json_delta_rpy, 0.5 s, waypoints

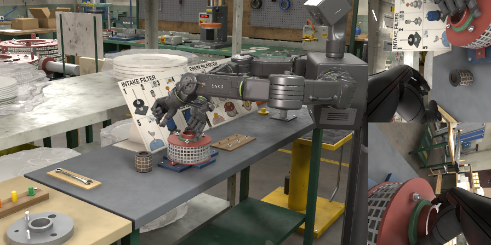R 551 83 94, 50 28 -82, -48 88 0, 59, tips 12 -10 103, 13 88 104, 6 36 62, -8 33 53, -18 34 48. L 639 258 182, 52 24 -82, -42 91 0, 11, tips 15 -23 90, 15 -56 92, 6 -37 62, -8 -34 56, -18 -33 50. Base. Camera 388 1690 614, 11 -95 -28, -99 -12 1

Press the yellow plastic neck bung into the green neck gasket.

{"right": {"position": {"x": -0.6, "y": -0.4, "z": 18.1}, "thumb": {"thumb_x": 0.1, "thumb_y": 0.2, "thumb_z": 0.4}, "index": {"index_x": 0.1, "index_y": 1.5, "index_z": -0.1}, "middle": {"middle_x": 0.0, "middle_y": 0.1, "middle_z": -0.3}, "ring": {"ring_x": 0.0, "ring_y": 0.5, "ring_z": 2.4}, "little": {"little_x": 1.0, "little_y": -1.0, "little_z": 1.8}}, "left": {"position": {"x": 0.1, "y": 0.2, "z": -0.1}, "thumb": {"thumb_x": 0.1, "thumb_y": -0.1, "thumb_z": 0.0}, "index": {"index_x": -0.8, "index_y": -0.7, "index_z": -0.1}, "middle": {"middle_x": 0.0, "middle_y": 0.0, "middle_z": 0.1}, "ring": {"ring_x": -0.1, "ring_y": 0.0, "ring_z": -0.6}, "little": {"little_x": 0.2, "little_y": 0.0, "little_z": 0.0}}, "base": {"forward": 0.1, "left": -0.1, "turn_left": 0.0}}
